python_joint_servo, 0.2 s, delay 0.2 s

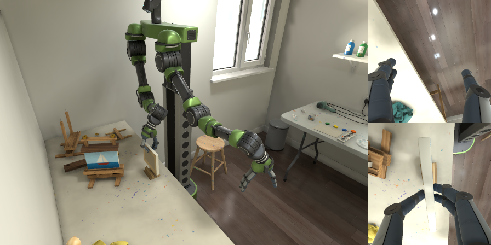R joints -77 30 76 -39 -94 -109, 276 327 183, 0 0 -100, -100 1 0, 11, tips 0 -15 145, 12 13 147, -12 13 146. L joints 88 50 51 -36 -80 -116, 40 920 246, 0 4 -100, -88 48 2, 126, tips 0 75 145, 12 -74 147, -12 -74 147. Torso joints 676. Base. Camera 736 1346 955, -50 -73 -47, -83 56 1
right.servo_j([-1.345, 0.518, 1.329, -0.678, -1.641, -1.910])
right.gripper.move(0.011)
right.move_thumb(0.000, -0.015, 0.145)
right.move_index(0.012, 0.013, 0.147)
right.move_middle(-0.012, 0.013, 0.146)
left.servo_j([1.537, 0.864, 0.895, -0.625, -1.398, -2.027])
left.gripper.move(0.126)
left.move_thumb(0.000, 0.075, 0.145)
left.move_index(0.012, -0.074, 0.147)
left.move_middle(-0.012, -0.074, 0.147)
torso.move(0.676)
base.move(0.000, 0.000, 0.000)

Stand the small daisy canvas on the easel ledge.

right.servo_j([-1.259, 0.355, 1.687, -0.685, -1.684, -2.077])
right.gripper.move(0.000)
right.move_thumb(0.000, -0.001, 0.139)
right.move_index(0.012, 0.003, 0.142)
right.move_middle(-0.012, 0.003, 0.143)
left.servo_j([1.537, 0.862, 0.900, -0.625, -1.400, -2.029])
